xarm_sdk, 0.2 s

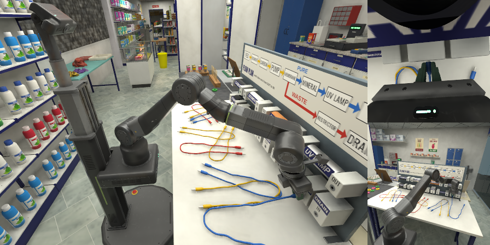R 706 -403 84, 38 -1 -93, -1 -100 1, 12. Base. Camera 304 -789 635, 4 86 -51, 100 -7 -5
arm.set_servo_cartesian([706.2, -403.3, 83.9, 179.6, -22.3, -0.3])
arm.set_gripper_position(92)
base.move(0.0, 0.0, 0.0)

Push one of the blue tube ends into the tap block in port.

arm.set_servo_cartesian([703.2, -403.3, 82.6, 179.7, -21.8, -0.3])
arm.set_gripper_position(216)
base.move(-0.2, 0.0, 0.0)
